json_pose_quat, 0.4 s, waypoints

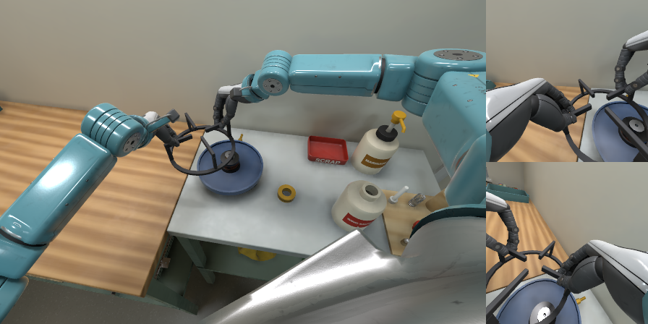R 555 -201 182, -2 40 -92, 100 4 0, 1, tips 15 37 124, 23 54 126, 6 54 125. L 548 -64 181, 2 -42 -91, -100 -4 0, 2, tips 15 -38 124, 21 -55 125, 5 -55 125. Base. Head -28 52. Camera 108 -35 607, 54 -29 -79, -47 -88 0
{"right": {"position": [0.555, -0.201, 0.182], "rotation": [0.147, -0.678, -0.707, -0.139], "gripper": 0.001, "thumb": [0.015, 0.037, 0.124], "index": [0.023, 0.054, 0.126], "middle": [0.006, 0.054, 0.125]}, "left": {"position": [0.548, -0.064, 0.181], "rotation": [0.150, 0.706, -0.675, 0.156], "gripper": 0.002, "thumb": [0.015, -0.038, 0.124], "index": [0.021, -0.055, 0.125], "middle": [0.005, -0.055, 0.125]}, "base": [0.000, 0.000, 0.000], "head": [-0.487, 0.908]}

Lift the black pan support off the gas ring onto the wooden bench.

{"right": {"position": [0.615, -0.109, 0.152], "gripper": 0.000, "thumb": [0.020, 0.072, 0.106], "index": [0.019, 0.033, 0.116], "middle": [0.004, 0.036, 0.114]}, "left": {"position": [0.609, 0.028, 0.151], "rotation": [0.150, 0.705, -0.675, 0.157], "gripper": 0.000, "thumb": [0.020, -0.072, 0.105], "index": [0.019, -0.031, 0.112], "middle": [0.005, -0.043, 0.119]}}
